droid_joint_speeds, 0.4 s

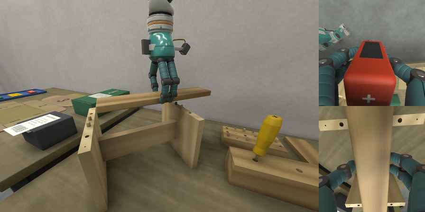R joints 105 31 -84 74 101 -84 -141, 514 -2 980, 1 0 -100, -91 -42 -1, 53, tips 0 -34 144, 12 36 146, -12 36 146. L joints 100 142 -75 119 -65 106 59, 167 527 1134, -2 1 -100, 54 84 -1, 35, tips 0 25 144, 12 -27 146, -12 -27 146. Torso joints 478. Base. Head 0 22. Camera 201 0 1069, 93 0 -38, 0 -100 0

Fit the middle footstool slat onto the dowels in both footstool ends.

[0.05, -0.26, 0.01, -0.10, 0.01, -0.01, 0.14, 0.70, 0.000, 0.000, 0.000, 0.000, 0.000, 0.000, 0.000, 0.000, 0.000, 0.00, 0.00, 0.00, 0.00, 0.00, 0.00, 0.00, 0.84, 0.000, 0.000, 0.000, 0.000, 0.000, 0.000, 0.000, 0.000, 0.000, -0.001, 0.000, 0.000, 0.000, 0.00, 0.00]
